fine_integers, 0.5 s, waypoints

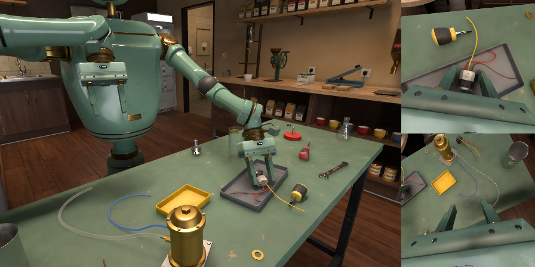R 415 -193 252, 40 -11 -91, -25 -97 0, 56. L 685 137 29, 46 -19 -87, -40 -92 -1, 50. Base. Camera 995 -403 392, -69 64 -34, 68 74 0
41516,-19267,25210,29906,-3827,6475,5632,68520,13723,2887,28829,-6088,7670,5045,0,0,0

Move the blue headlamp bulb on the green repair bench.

41490,-19204,25297,29905,-3825,6472,5632,68090,13846,4487,28831,-6088,7673,5045,32,-50,-7
